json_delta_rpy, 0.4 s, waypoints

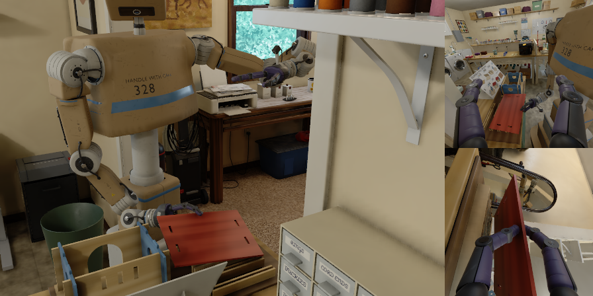R 341 -77 98, 90 39 20, -25 8 96, 0, tips 0 -7 144, 0 9 148. L 376 134 501, -22 -97 -13, -97 23 -5, 126, tips 0 75 146, 0 -74 147. Base. Camera 1179 -940 777, -61 71 -35, 76 65 0

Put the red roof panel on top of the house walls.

{"right": {"position": {"x": -0.1, "y": 0.8, "z": 15.1}, "rotation": {"roll": -1.0, "pitch": -7.5, "yaw": 0.0}, "thumb": {"thumb_x": 0.0, "thumb_y": 22.3, "thumb_z": -12.6}, "index": {"index_x": 0.0, "index_y": -39.0, "index_z": -29.0}}, "left": {"position": {"x": -0.1, "y": 0.4, "z": 0.0}, "rotation": {"roll": 0.0, "pitch": -0.1, "yaw": 0.0}}}
